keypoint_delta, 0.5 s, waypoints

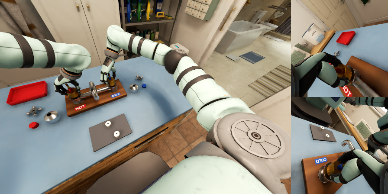R -155 371 384, -1 100 0, -51 0 -86, 35, tips 14 16 105, 20 64 105, 6 64 106. L -312 373 294, 0 100 0, 97 0 25, 35, tips 13 -16 104, 20 -63 105, 6 -63 105. Base. Camera 466, 7 79 60, 100 -8 0

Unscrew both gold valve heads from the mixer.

R499499501506500503501501496t500497500i500501500m500501500 L501499500505501501496501500t500503500i500499500m500499500 B500500500
